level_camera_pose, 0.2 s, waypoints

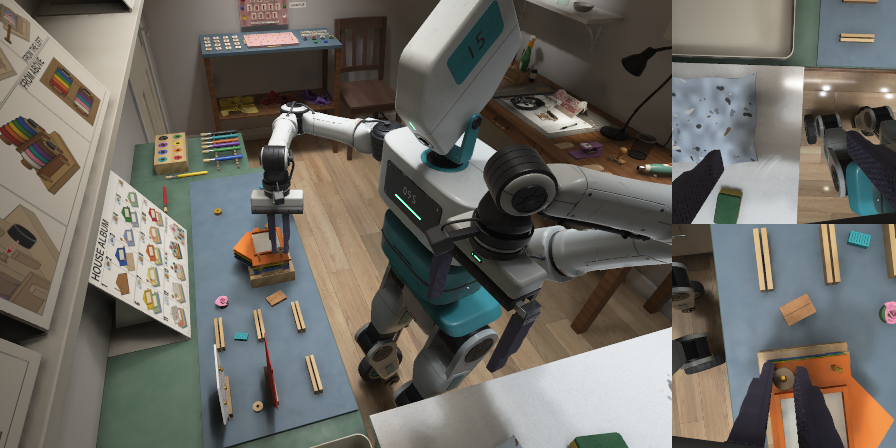R -130 788 807, 1 98 -18, -100 0 -3, 21. L 203 509 368, 0 100 0, -45 0 89, 128. Base. Camera 912, 2 65 76, 100 -3 0
R468697452501598482400500497021 L551627342500600500455500589128 B500500500

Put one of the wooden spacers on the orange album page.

R467698452501598482400500497000
